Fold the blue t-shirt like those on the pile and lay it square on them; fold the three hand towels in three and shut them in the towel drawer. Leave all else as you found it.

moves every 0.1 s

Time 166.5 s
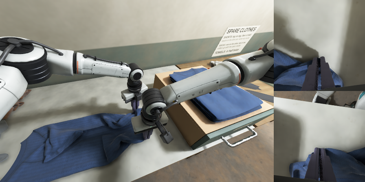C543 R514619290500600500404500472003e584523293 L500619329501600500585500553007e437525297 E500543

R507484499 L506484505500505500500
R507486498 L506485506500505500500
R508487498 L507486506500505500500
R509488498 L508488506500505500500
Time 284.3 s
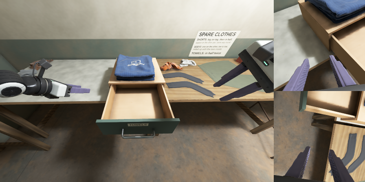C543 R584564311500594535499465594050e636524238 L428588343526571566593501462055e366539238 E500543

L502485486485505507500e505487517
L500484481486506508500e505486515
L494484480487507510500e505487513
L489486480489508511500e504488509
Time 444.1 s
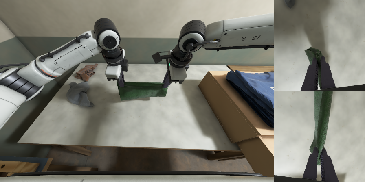C549 R540588333501596527503473596010e604508280 L482588335501596527512473596008e415549294 E500549

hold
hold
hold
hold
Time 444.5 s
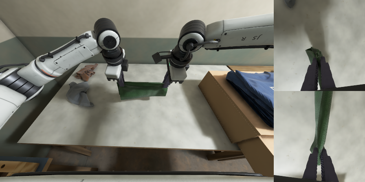C549 R540588333501596527503473596010e604508280 L482588335501596527512473596008e415549294 E500549

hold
R499494499 L497494499
R497487497 L495488497e495487500
R495480495499500499500 L493481494e490474499
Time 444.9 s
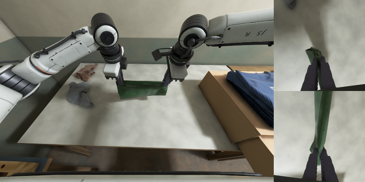C549 R538585332501596527503473596010e604507279 L481585334501596527512473596008e414547294 E500549

R493476493498500499500 L492476493499500501500e488466498
R492474492e496494499 L491474492e489465497
R493474491499500500500e496488495 L491474491498499500500e489467494
R493474490498500500500 L491474490e491466493
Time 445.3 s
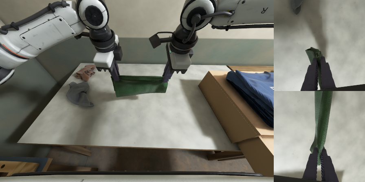C549 R535573329500597525503475597010e602502278 L478573331501597525512475596008e409532292 E500549

R492474490 L490474489498500500500e491466491
R492475489498500500500 L491475489497500501500e492471491
R493476489497500500500 L491476489e495473491
R495481490 L493480490498500501500e494476490
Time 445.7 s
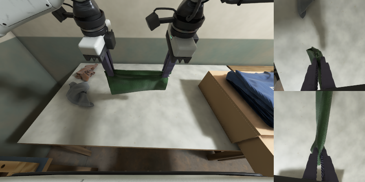C549 R531562324500598522503478598010e599497276 L474562326501597522512478597008e406519288 E500549

R496486492499500499500 L495486492498500500500e495480491
R498493496 L497493496e497487494
R500498499 Le499496498
hold
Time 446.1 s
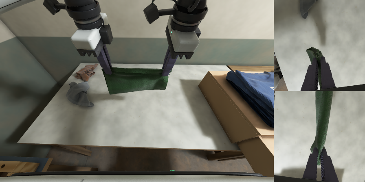C549 R531560322501598521503479598010e598495276 L474559325501598521512479597008e405513286 E500549

hold
hold
hold
hold
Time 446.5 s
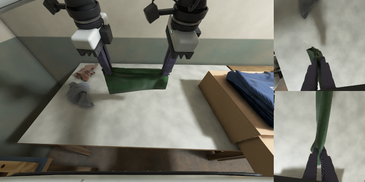C549 R531560322501598521503479598010e598495276 L474559325501598521512479597008e405513286 E500549

hold
B499500503
B496500508
B492500515
